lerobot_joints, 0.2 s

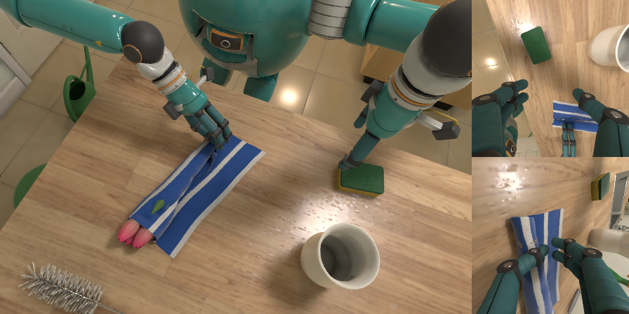R joints 120 52 -74 119 87 -47 20, 426 116 50, 12 68 -73, 14 71 69, 3, tips 0 -10 145, 12 10 147, -12 10 147. L joints 140 101 -76 109 -60 114 35, 391 353 182, 0 1 -100, 99 -17 0, 70, tips 0 44 145, 12 -42 147, -12 -43 147. Torso joints 372. Base. Camera 688 223 614, -39 -9 -92, -40 91 8
{"right_j1.pos": 120.2, "right_j2.pos": 51.5, "right_j3.pos": -74.3, "right_j4.pos": 118.8, "right_j5.pos": 87.0, "right_j6.pos": -46.9, "right_j7.pos": 20.1, "right_grip.pos": 2, "right_thumb_x.pos": 0.0, "right_thumb_y.pos": -10.2, "right_thumb_z.pos": 145.3, "right_index_x.pos": 11.5, "right_index_y.pos": 9.7, "right_index_z.pos": 146.6, "right_middle_x.pos": -11.5, "right_middle_y.pos": 9.7, "right_middle_z.pos": 146.5, "left_j1.pos": 140.0, "left_j2.pos": 101.5, "left_j3.pos": -75.9, "left_j4.pos": 109.3, "left_j5.pos": -60.3, "left_j6.pos": 114.3, "left_j7.pos": 35.1, "left_grip.pos": 55, "left_thumb_x.pos": 0.0, "left_thumb_y.pos": 44.0, "left_thumb_z.pos": 145.5, "left_index_x.pos": 11.5, "left_index_y.pos": -42.4, "left_index_z.pos": 146.7, "left_middle_x.pos": -11.5, "left_middle_y.pos": -42.9, "left_middle_z.pos": 146.5, "t1.pos": 371.9, "forward.pos": 0.0, "left.pos": 0.0, "turn_left.pos": 0.0}

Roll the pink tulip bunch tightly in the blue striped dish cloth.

{"right_j1.pos": 119.6, "right_j2.pos": 51.4, "right_j3.pos": -74.5, "right_j4.pos": 118.6, "right_j5.pos": 86.9, "right_j6.pos": -46.5, "right_j7.pos": 19.3, "right_grip.pos": 3, "right_thumb_x.pos": 0.0, "right_thumb_y.pos": -12.0, "right_thumb_z.pos": 146.1, "right_index_x.pos": 11.5, "right_index_y.pos": 9.6, "right_index_z.pos": 146.7, "right_middle_x.pos": -11.5, "right_middle_y.pos": 9.6, "right_middle_z.pos": 146.6, "left_j1.pos": 140.0, "left_j2.pos": 101.4, "left_j3.pos": -75.9, "left_j4.pos": 109.2, "left_j5.pos": -60.4, "left_j6.pos": 114.3, "left_j7.pos": 35.0, "left_grip.pos": 55, "left_thumb_x.pos": 0.0, "left_thumb_y.pos": 44.3, "left_thumb_z.pos": 145.5, "left_index_x.pos": 11.5, "left_index_y.pos": -42.8, "left_index_z.pos": 146.7, "left_middle_x.pos": -11.5, "left_middle_y.pos": -43.2, "left_middle_z.pos": 146.5, "t1.pos": 371.9, "forward.pos": -0.1, "left.pos": 0.0, "turn_left.pos": 0.0}
